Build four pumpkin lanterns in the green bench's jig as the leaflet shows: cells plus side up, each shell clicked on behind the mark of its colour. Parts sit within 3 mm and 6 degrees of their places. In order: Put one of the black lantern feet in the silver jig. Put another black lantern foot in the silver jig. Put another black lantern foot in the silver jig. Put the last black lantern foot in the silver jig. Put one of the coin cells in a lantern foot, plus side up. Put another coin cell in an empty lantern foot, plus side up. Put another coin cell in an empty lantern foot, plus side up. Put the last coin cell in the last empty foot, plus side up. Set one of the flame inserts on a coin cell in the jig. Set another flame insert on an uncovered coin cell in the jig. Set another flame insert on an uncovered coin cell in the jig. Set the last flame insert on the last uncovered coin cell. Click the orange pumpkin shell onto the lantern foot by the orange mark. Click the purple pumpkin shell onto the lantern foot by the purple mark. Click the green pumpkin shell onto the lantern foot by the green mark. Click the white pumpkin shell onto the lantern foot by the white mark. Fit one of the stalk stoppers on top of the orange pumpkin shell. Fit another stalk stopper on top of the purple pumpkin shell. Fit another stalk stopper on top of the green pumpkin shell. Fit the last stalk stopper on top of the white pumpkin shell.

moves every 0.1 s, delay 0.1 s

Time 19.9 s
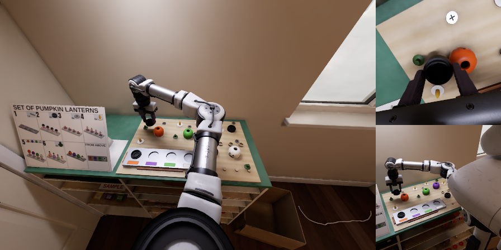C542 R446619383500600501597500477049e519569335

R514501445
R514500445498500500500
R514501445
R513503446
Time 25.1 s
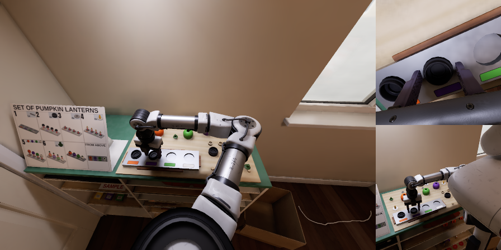C542 R458632339500600500597500477058e547574325

R517479501
R527481503
R538486504
R546490504e536501470
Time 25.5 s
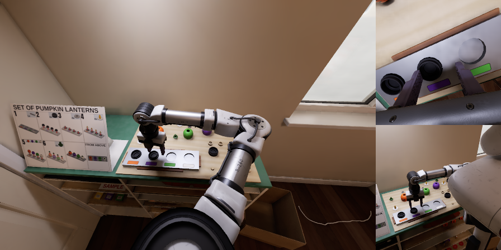C542 R465625339500600501597500477064e552571321

R552495505e538505465
R554498505
R554500505
R554500505
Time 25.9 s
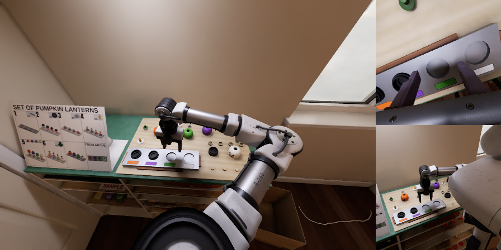C542 R488622342499600501597501477065e571572303

R554500506
R554500506499500500500
R554501505
R554502505
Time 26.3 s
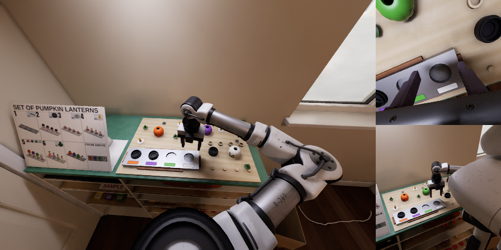C542 R507622344499600500597501477065e579573291

R551505504e513508469
R546507504
R533511503
R520512502
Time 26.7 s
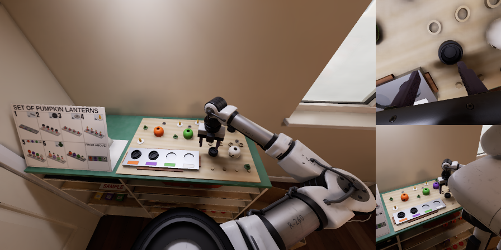C542 R528624346499600500597501477065e585577278

R509509501500500499500
hold
hold
hold
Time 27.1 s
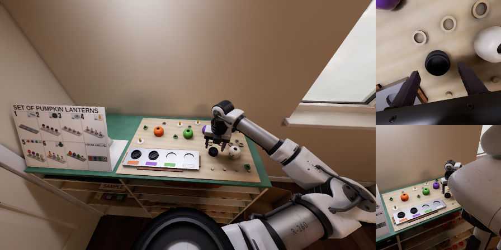C542 R533627347500600500597500477065e586578275

R499505501
R499510501
R499514500
R500514500
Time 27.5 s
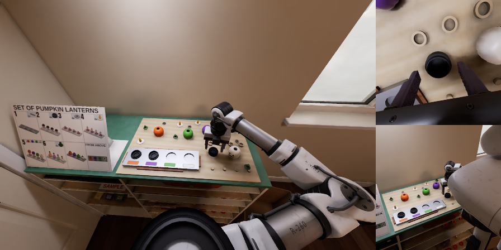C542 R533630347500600500597500477065e586579275

R500510500
R500506500
R500503500
hold
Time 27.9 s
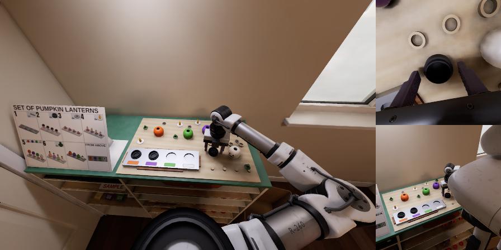C542 R533634347500600500597500477065e586581275

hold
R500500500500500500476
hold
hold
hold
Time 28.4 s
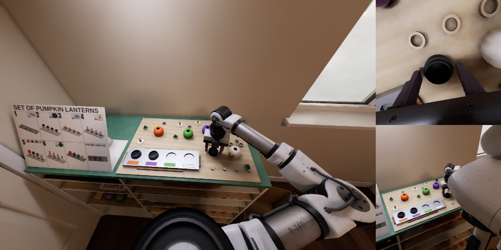C542 R533634347500600500597500477053e586581275

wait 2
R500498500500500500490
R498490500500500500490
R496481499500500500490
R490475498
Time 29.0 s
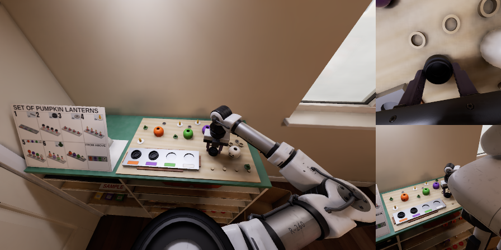C542 R533633347500600500597500477047e586580275

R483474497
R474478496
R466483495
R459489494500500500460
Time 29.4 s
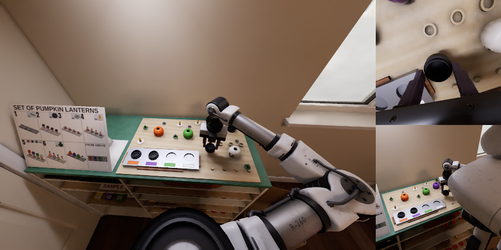C542 R525622346500600500597500477038e584574281

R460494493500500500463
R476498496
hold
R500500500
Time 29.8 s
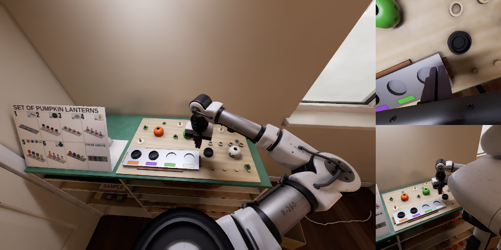C542 R512619343500600500597500477000e581572287

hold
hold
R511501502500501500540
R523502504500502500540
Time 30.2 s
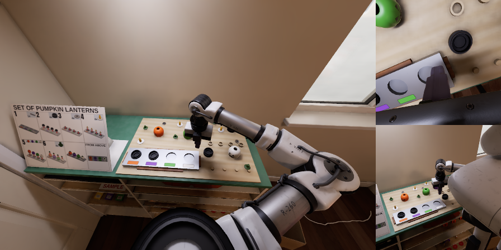C542 R512619343500600500597500477000e582572287

R532507506500504500540
R533513506500506500540
R524518505500506500540
R512518502500503500540
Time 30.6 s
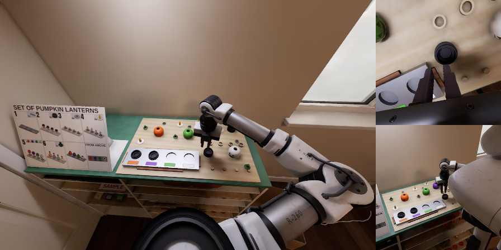C542 R525623346500600500596500470032e585575280

R505512501500501500527
hold
hold
hold
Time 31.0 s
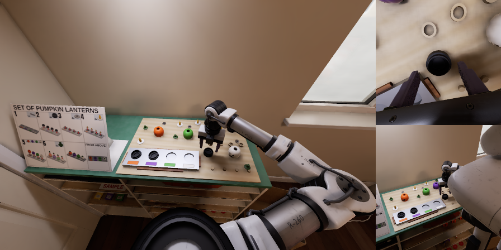C542 R527627346500600500595500469066e585576279

R500505499
R500511499
R500514499
R500514500
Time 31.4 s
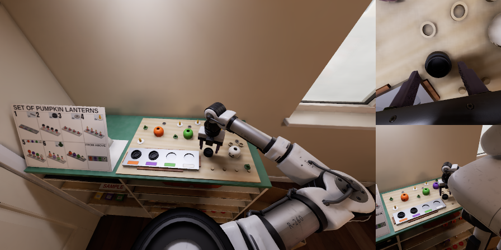C542 R526631346500600500595500469066e585578279

R500511500
R500507500
R500503500
hold
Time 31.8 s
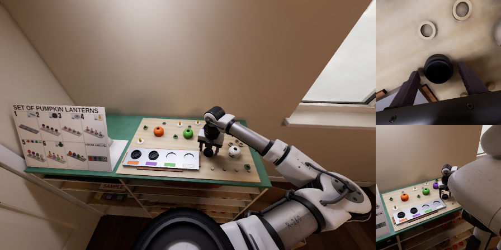C542 R527634346500600500595500469066e585580278

hold
R500500500500500500475
hold
hold
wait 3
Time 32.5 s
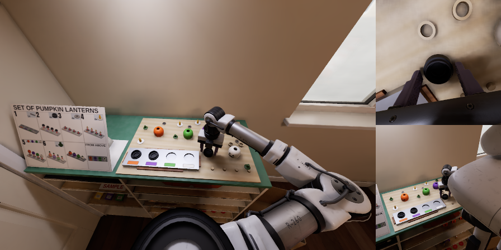C542 R527634346500600500595500469051e585580278

hold
hold
R499494500500500500490
R497484500500500500490
R492475499500500500490
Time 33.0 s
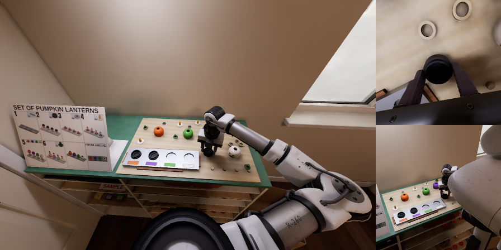C542 R526633346500600500595500469048e585579278

R485473497
R476475496
R468481495
R460487493
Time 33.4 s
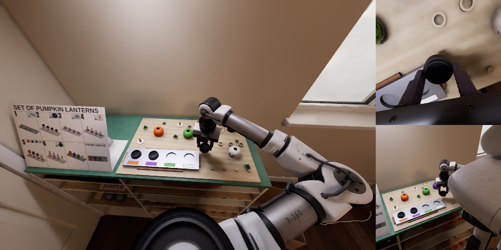C542 R517621344500600500595500469048e583572284

R452492492500500500500e484495532
R448496491
R446500491
R448505491
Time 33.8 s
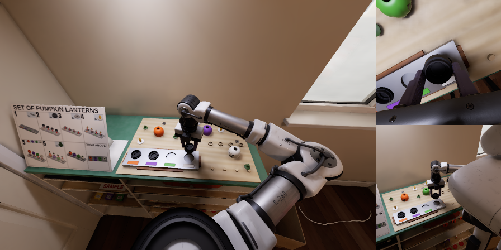C542 R499619341500600500595500469048e577571294

R451509492
R462513493
R476515496
R489513498
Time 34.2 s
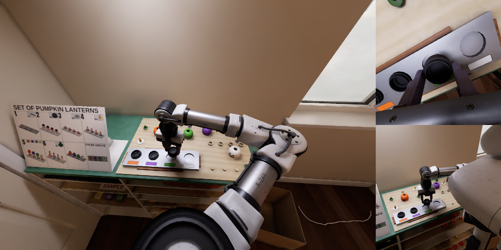C542 R481624337500600500595499469048e566570310

R496507499
hold
hold
hold
R500502501
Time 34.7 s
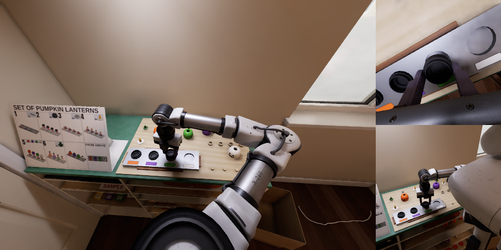C542 R480626337500600500595500469048e565571310

R501505501
R501508500
R501509500
R500510500
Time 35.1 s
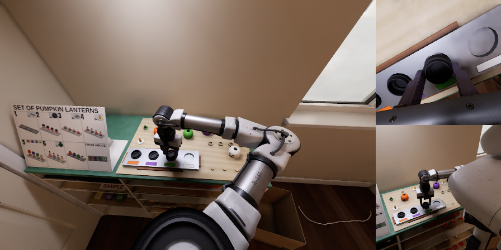C542 R480628337500600500595500469048e565572310

R500510500
R500508500
R500505500
R500503500
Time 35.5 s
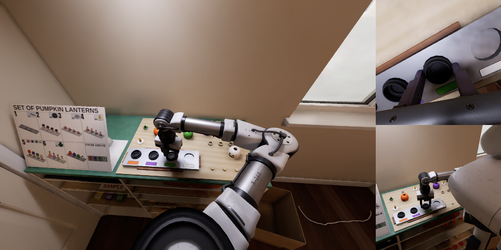C542 R480632337500600500595500469048e565574310

hold
hold
R500501500500500500510
hold
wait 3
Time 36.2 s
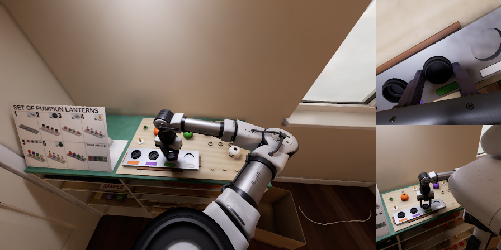C542 R480632337500600500595500469058e565574310

hold
R501495501
R504486502
R511480507500501500508
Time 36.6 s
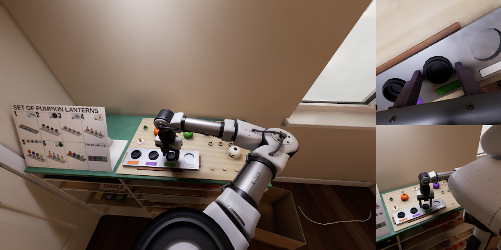C542 R480631338500600500595500469058e565574310

R521479512
R531483518
R539488523500501500500
R545494527e517503478
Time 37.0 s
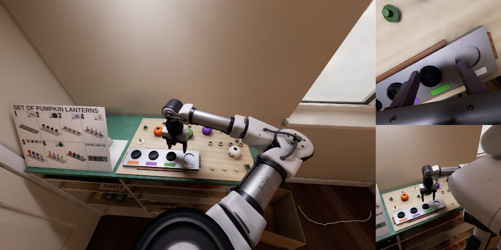C542 R492623345500600500595500468066e571570303

R548498528500502499500e515506480
R548500528e512505483
R548500528e509501486
R548500528500501500500
